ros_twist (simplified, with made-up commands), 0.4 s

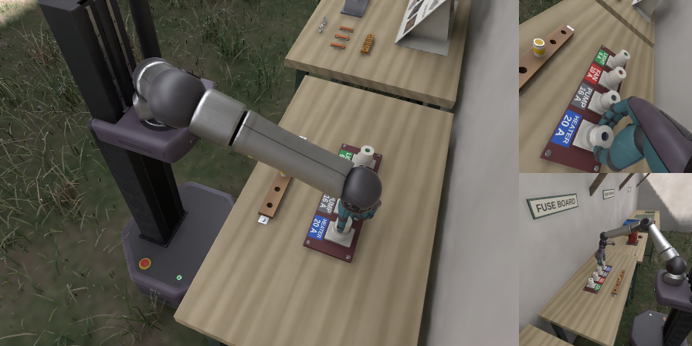R 601 -118 72, -4 -21 -98, 17 96 -21, 29, tips 15 25 124, 24 69 125, 6 69 125, -10 40 60, -21 39 55. Base. Camera 583 -614 848, -22 57 -79, 93 37 0

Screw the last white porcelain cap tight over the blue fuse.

twist: {linear: {x: 0.001, y: 0.000, z: -0.001}, angular: {x: 0.00, y: 0.01, z: -2.10}}
gripper: {position: 0.014}
thumb: {thumb_x: 0.000, thumb_y: 0.000, thumb_z: 0.000}
index: {index_x: 0.001, index_y: -0.003, index_z: 0.000}
middle: {middle_x: 0.000, middle_y: 0.000, middle_z: 0.000}
ring: {ring_x: 0.000, ring_y: 0.002, ring_z: -0.003}
little: {little_x: -0.001, little_y: 0.003, little_z: -0.006}
cmd_vel: {linear: {x: 0.000, y: 0.000}, angular: {z: 0.000}}
